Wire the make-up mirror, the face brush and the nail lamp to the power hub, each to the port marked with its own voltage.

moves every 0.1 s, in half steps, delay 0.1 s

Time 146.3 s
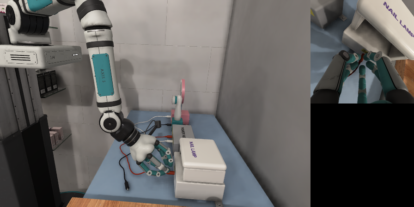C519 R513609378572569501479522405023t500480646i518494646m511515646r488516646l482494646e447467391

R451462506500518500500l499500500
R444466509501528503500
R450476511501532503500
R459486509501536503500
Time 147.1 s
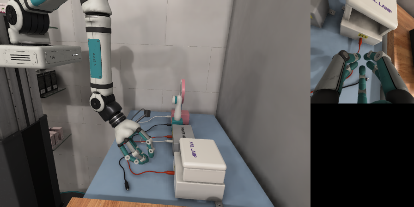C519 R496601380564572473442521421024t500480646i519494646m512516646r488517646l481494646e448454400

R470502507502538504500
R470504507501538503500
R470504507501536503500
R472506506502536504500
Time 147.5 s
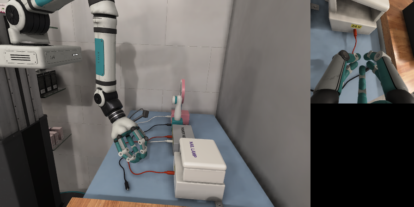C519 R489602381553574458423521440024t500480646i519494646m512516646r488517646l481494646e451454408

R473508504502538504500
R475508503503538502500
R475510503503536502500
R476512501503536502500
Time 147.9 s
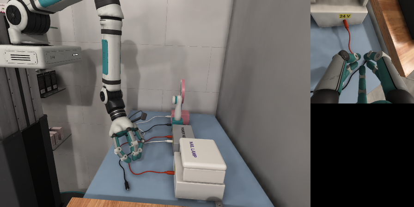C519 R484604381538576447409521464024t500480646i519494646m512516646r488517646l481494646e454454415

R477514499502536501500
R479516499502532501500
R484518499502526501500
R489516495502518501500
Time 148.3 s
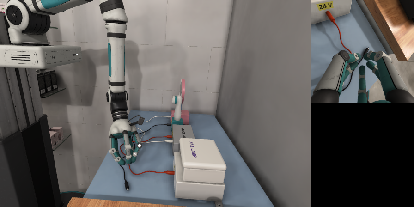C519 R479607381524577441403520487024t500480646i519494646m512516646r488517646l481494646e456457420

R494514494502510501500
R496510495502506501500
hold
hold
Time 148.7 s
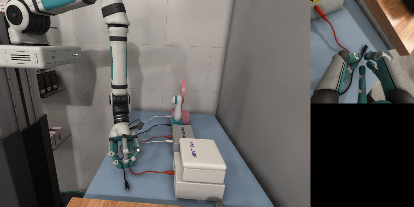C519 R478610381518578440402519495024t500480646i519494646m512516646r488517646l481494646e457460420

hold
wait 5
R503502481
R508506462500498500500
R509510453
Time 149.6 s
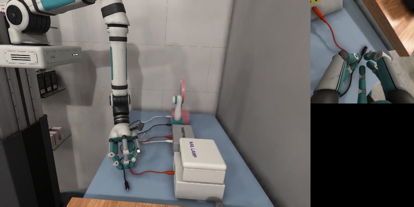C519 R479610378518578440402519495024t500480646i519494646m512516646r488517646l481494646e457460419

R507514457500496500500
R503522466
R501524477
R500520488
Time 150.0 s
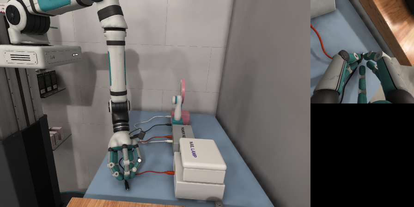C519 R480615370520578440402519493024t500480646i519494646m512516646r488517646l481494646e456464412

R499514497t500501500i499500500m499499500r501499500l501501500
R498508499t500504500i496501500m497497500r503496500l504502500
R497504501
R498504499t500504500i496502500m497496500r502496500l504501500
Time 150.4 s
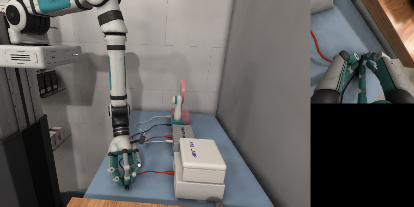C519 R480617369520578440402519493020t500482646i517494646m510514646r490515646l483494647e456467410

R500504500t500504500i496502500m498496500r499500500l499500500
R500504500t500501500i498501499m499498499r501497499l502501499
R497504501t500503498i494502496m497495496r503494497l506503497
R497504501m497496496r502494497
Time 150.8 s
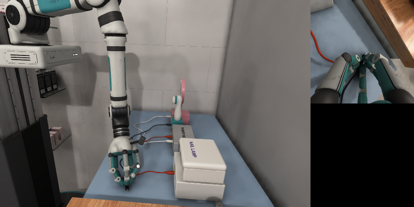C519 R480618369520578440402519493012t500486646i513496646m508511646r493513646l487494645e456468410

R498502499t500504498i495502497m496495497r503493497l506504497
Rt500501500i499501500m499499500r500497499l502503499
hold
Rt500502499i497501499m498497498r501495498l504504498
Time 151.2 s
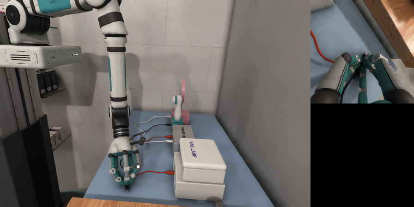C519 R480619369520578440402519493009t500487645i511496645m507509645r494511645l489494645e456469410

R498496499t500503499i495502498m497496498
R498490499t500503499r502494498
R498482499l505504498
R497474501t500501500i499501500m499499500r501496499l502503499
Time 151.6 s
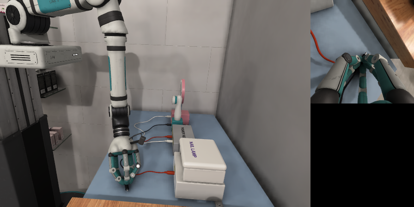C519 R480617369520578440402519493008t500487646i510496645m507509645r494512646l489494645e456468410

R507466507500494500500t500501499i499501499m499499499
R524460518500486500500t500504498i495502497m496495497r503493496l506504496
R534464532498478499500
R534472543498470499500
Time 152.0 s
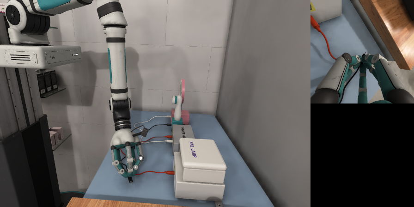C519 R484610372524578442403519486008t500488645i510496645m507509645r494512646l489495645e455462412

R529482552500466500500l506504497
R525488554500464500500
R520492554501464498500
R519494552499464497500
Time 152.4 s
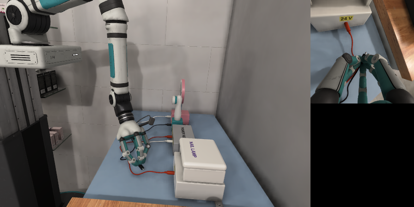C519 R491607383538577449409519462008t500488646i510496645m506508645r494511646l489495646e455458417

R519496552498462499500
R520500554500462500500
R519500552501464498500
R519502552501464498500
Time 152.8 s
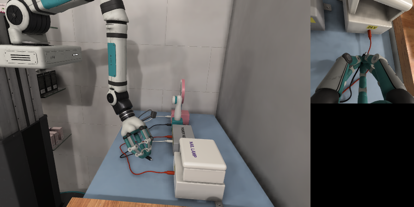C519 R496607395550577461423519439008t500488646i510496645m506508645r494511646l489495646e456457421

R520502554501464498500
R521504552501464498500
R522506550500464500500
R524508551500462500500
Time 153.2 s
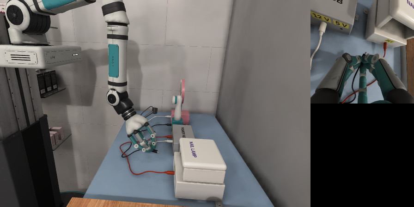C519 R501608407559577475442520421008t500488646i510496645m506508645r494511646l489495646e457458423

R528508549501464498500
R530510546501468498500
R533510538501472498500
R534510529501478498500
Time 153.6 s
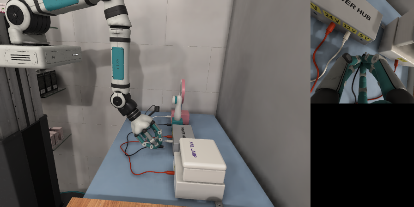C519 R507610418564576491464519409008t500488646i510496645m506508645r494511646l489495646e458461425

R529508518501486498500
R519506507
R512502500500498500500
hold
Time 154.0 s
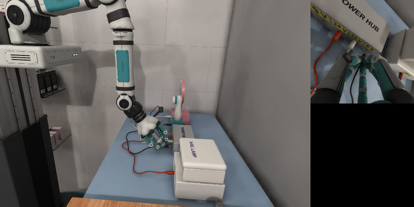C519 R513612421565576496472520406008t500488646i510496645m506508645r494511646l489495646e459463425

hold
hold
hold
R501500503
R502500504
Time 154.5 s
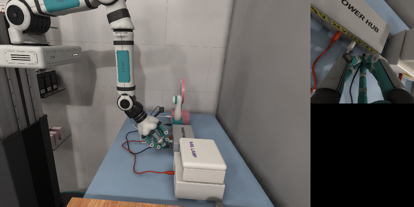C519 R514612421565576496472520406008t500488646i510496645m506508645r494511646l489495646e459464425

R503500502
R503498499
R506498499
R508496498
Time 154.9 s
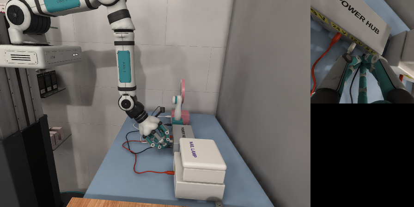C519 R515612422565576496472520406008t500488646i510496645m506508645r494511646l489495646e459464426

R508496498
R508496498
R507496500
hold
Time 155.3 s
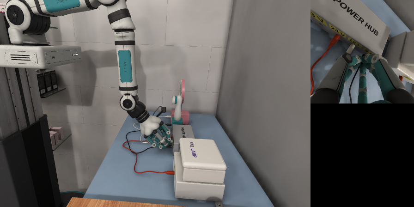C519 R516612422565576496472520406008t500488645i510496645m506508645r494512646l489495646e459464426

hold
hold
R508496495500500496500t500501499i499501499m499499499r501495498l503502498
R513496494500500493500
R518496495499500490500
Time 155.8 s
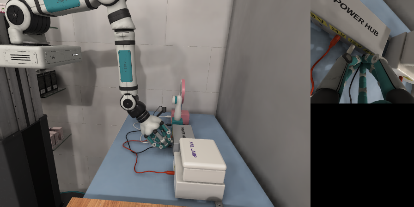C519 R516612422565576497472520406008t500488646i510496645m506508645r493512646l488495646e459464426

R518494498500500488500m499498499l505503498
R521492497500500486500
R521492497500500486500
R518494498r504495497
